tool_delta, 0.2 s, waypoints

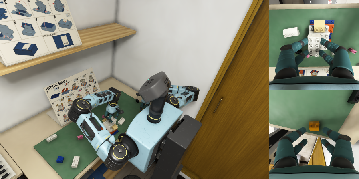R 216 968 1063, 0 100 0, 38 0 93, 41, tips 18 -28 131, 19 29 131, -19 28 131, -19 -28 131. L -35 914 868, 0 100 0, -63 0 -78, 25, tips 18 20 130, 19 -21 130, -19 -21 130, -19 20 130. Base. Camera 1027, 8 59 80, 99 -14 0

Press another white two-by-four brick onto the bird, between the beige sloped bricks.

R500500500500500500499t500501500i500500500m500500500r500500500 L500500503501500498486t500476490i500538479m500537479r500464480 B500500500
